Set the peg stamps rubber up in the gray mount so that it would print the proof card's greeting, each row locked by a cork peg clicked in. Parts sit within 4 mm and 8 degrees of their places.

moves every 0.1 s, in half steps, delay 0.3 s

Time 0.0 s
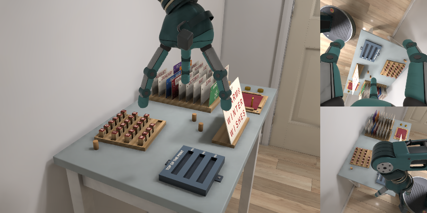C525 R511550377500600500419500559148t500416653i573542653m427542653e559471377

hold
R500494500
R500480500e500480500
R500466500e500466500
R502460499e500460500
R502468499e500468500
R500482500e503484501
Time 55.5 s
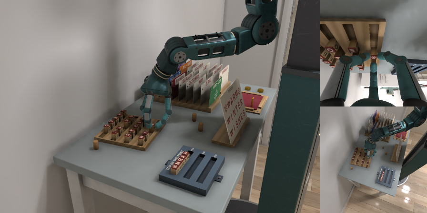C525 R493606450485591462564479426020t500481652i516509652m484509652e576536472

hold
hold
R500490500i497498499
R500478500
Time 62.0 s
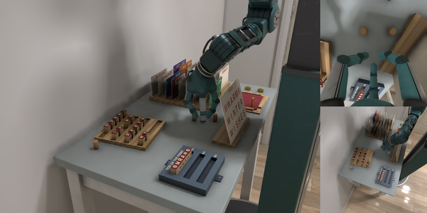C525 R534603455508600504582496443027t500478652i519511652m481511652e585532493

R500464500
R500440500
R500436500
R500454500
R501474502
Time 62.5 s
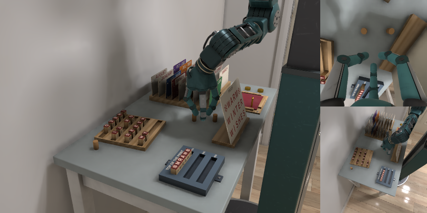C525 R534600455508600504582496443027t500478652i519511652m481511652e586532493

hold
R500498500
hold
hold
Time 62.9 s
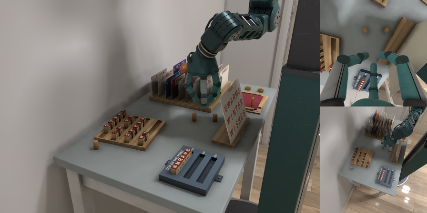C525 R534588455507600504582496443027t500478652i519511652m481511652e586531494

R527530530507512481500
R555560562514524464500
R564566570516526458500
R557558563513522462500
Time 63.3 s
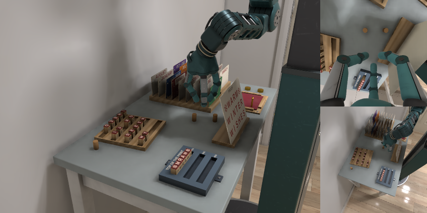C525 R534589456509599504581495442027t500478652i519511652m481511652e586531494

R533534536507514478500
R512510511
hold
R498500501500500500500
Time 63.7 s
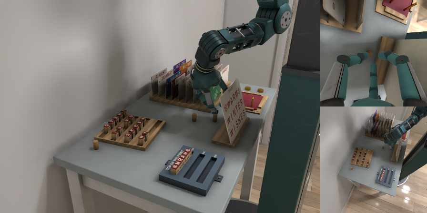C525 R548602470539592510566480427027t500478652i519511652m481511652e592532487

hold
hold
R499506498t500501500
R499512498t500502499i496498498m504498498
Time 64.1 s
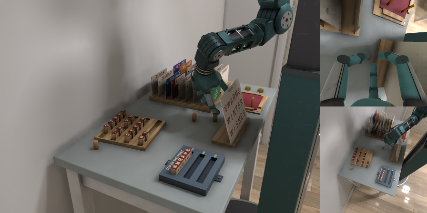C525 R549602471540591509565479427027t500478652i519511652m481511652e592532486

R500516500t500501500i499500500m501500500
R498516501t500502500i497498499m503498499
R500516500t500501500
R500514500t500502499i497498499m503498499
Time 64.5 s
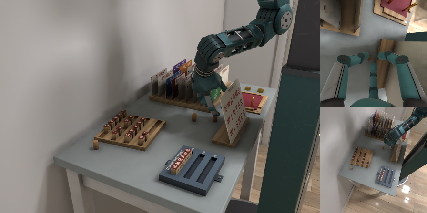C525 R549604470540591509565479427025t500479652i517510651m482510652e592532485

R500510500t500499501i502501501m498501501
Rt500501501i500500501m500500501
R500502500t500503501i499500501m501499501
Rt500502499i498499499m503499499
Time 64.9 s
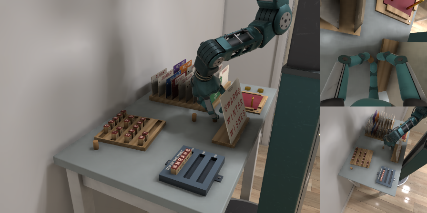C525 R548607471540591509565479427020t500481651i515509651m485509651e591532485

Rt500503499i496498499m504497499
Rt500501500i499500500m501500500
Rt500503499i498499499m503498499
Rt500503499i498499499
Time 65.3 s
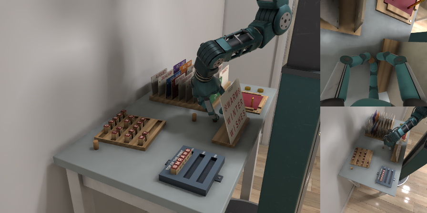C525 R548608471540591509565479427019t500482652i515509652m485509652e591532485

Rt500503499
hold
R500498500
R500488500
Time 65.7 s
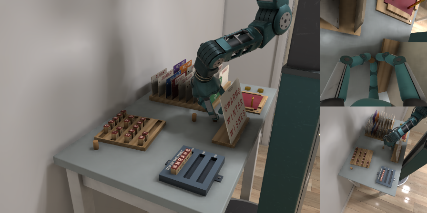C525 R548608471540591509565479427016t500483652i513507651m486508652e591532485

R500474500
R500456500
R494446494500498500500
R465462461502488499500
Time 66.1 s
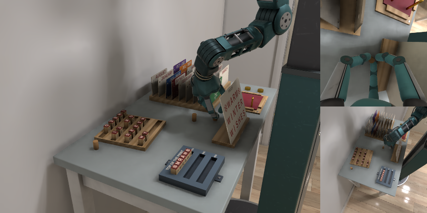C525 R548606471540591509565479427015t500483652i512507650m486508652e591532485

R433486429502478499500
R429504422499478498500
R441514436499482498500
R467524464500490500500
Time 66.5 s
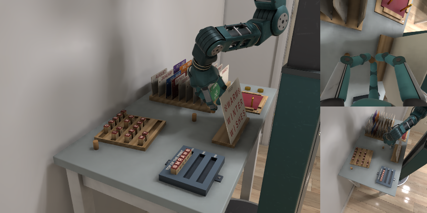C525 R543597465538591512569480431015t500483652i512507650m486508652e589533485

R491530489
R503528501
R502520503
R500510500
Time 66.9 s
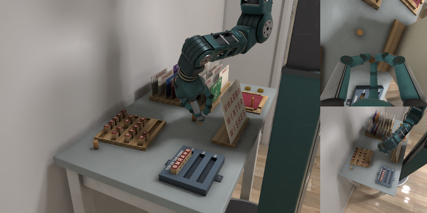C525 R533601454538591517576480439015t500483652i512507650m486508652e574536477

R499504498
hold
R501500502
hold
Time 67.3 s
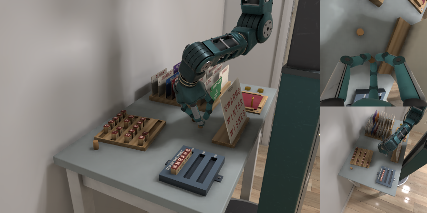C525 R533605454538591516576480439015t500483652i512507650m486508652e574536477

hold
hold
hold
hold
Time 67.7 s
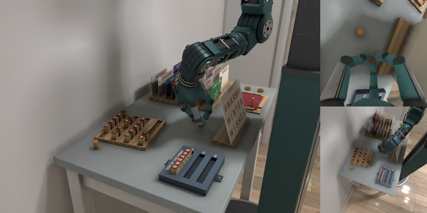C525 R533605454537591516576480439015t500483652i512507650m486508652e574536477

R501504502503498501500
R501508502507498503500
R500510500
R499510498
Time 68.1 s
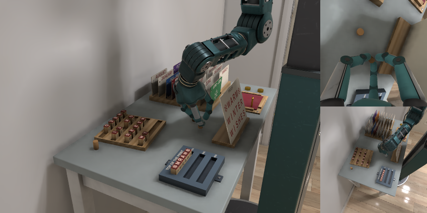C525 R533605454537591517576480439015t500483652i512507650m486508652e574536477

R499510498
Rm503499499
R500502500t500501500m501500500
Rt500499500m499500500
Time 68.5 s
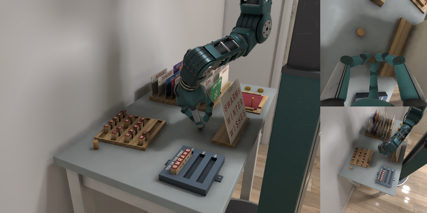C525 R533607454536591519577482439015t500483652i512507650m486508652e573537476

Rt500498500i501501500m499501500
Rt500498500i502501500m498501500
Rt500498500i503501500m498501500
Rt500498500
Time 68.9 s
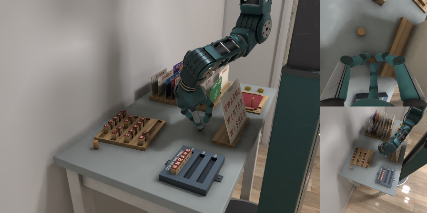C525 R533608454536591519577482439016t500482652i512507650m485509652e573537476

Ri503502501m498501500
Ri503502502
Rt500499500i503502502
hold
hold
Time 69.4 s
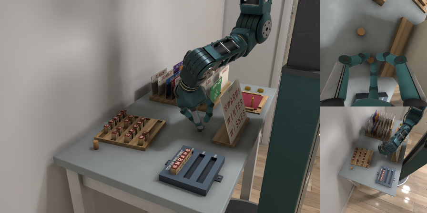C525 R533608454536591519577482439022t500480652i515509651m483510652e573537476

Ri501501500
hold
R499500498
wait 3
Rt500498500i501501500m498501500
R500498500
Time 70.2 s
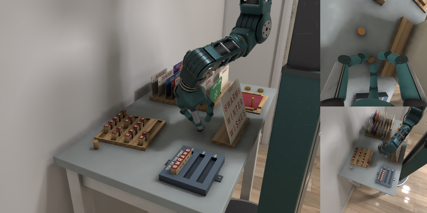C525 R533608454536591519577482439025t500479652i518511652m482510652e573537476

R500492500
R500486500
R500480500
R501476502498496501500i499500500
R504484502488474515500t500501500i500500501
R505496504478452529500i500500501
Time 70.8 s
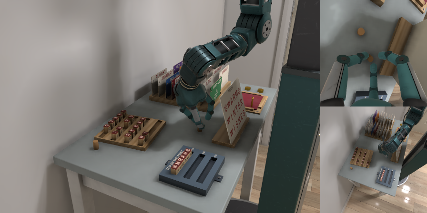C525 R533606454536591519577482439029t500477652i519511652m480511652e573537476

R505500504472444533500i501500500
R505498504471448529500
R504498502479466516500i500500499
R500500500492488506500
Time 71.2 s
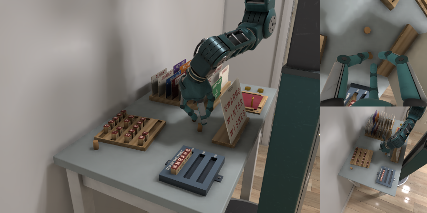C525 R533603454519597516591489461028t500478652i519511653m480511652e580535485

hold
hold
R498514501
R498526504
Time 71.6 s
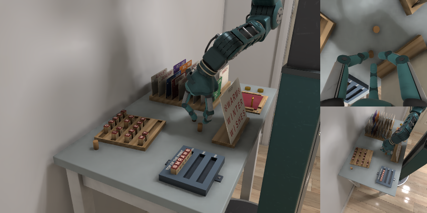C525 R533603455506600507598496481028t500478652i519511652m480511652e589530496

R499526503
R500518500
R499510498
Rt500502500i498499500m502499500
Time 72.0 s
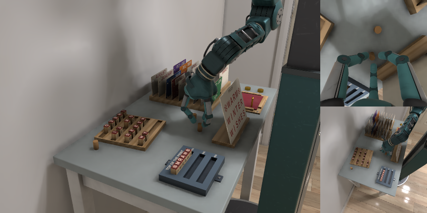C525 R533606455506600507598495481028t500478652i519511652m480511652e589530495

R500502500t500504500i493496500m507496500
Rt500504500i492495500m508495500
Rt500504500i496498500m504498500
Rt500504500i496498500m504498500
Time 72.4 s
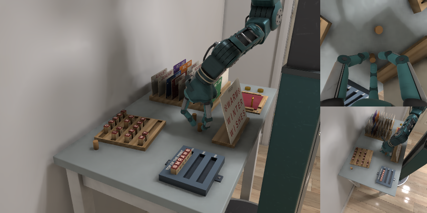C525 R533608455506600507598495481027t500479652i519511652m481511652e588530495

Rt500504500
Rt500503498i495497497m505497497
Rt500511494i486492491m515491490
Rt500515491i481489487m520488486
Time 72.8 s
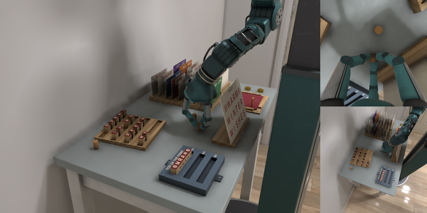C525 R533609455506600507598495481014t500483652i512507652m487508653e588530495

Rt500517491i480489486m522487485
Ri481489487
hold
hold
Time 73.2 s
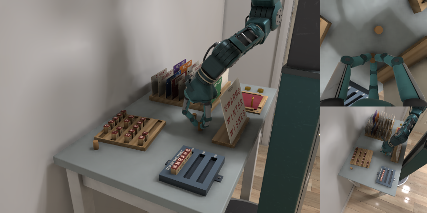C525 R533609455506600507598495481010t500485651i510506651m488507651e588530495

R500488500
R500474500
R501458502
R499448498
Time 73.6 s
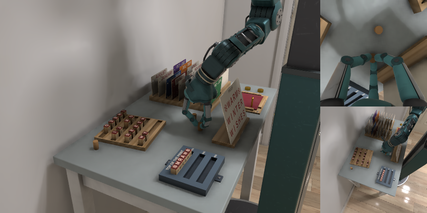C525 R533609455506600507598495481009t500485651i510506651m489507651e588530495

R493460483498496501500
R487478463498494501500
R478488435497490502500i482489488
R471492413495486503500
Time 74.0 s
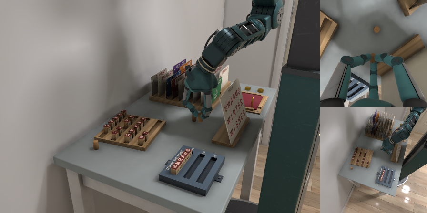C525 R532599454506600506598496481009t500485651i510506651m489507651e589530496

R469498403495484503500
R469502403495486503500
R471504409495486503500
R474508421495488503500
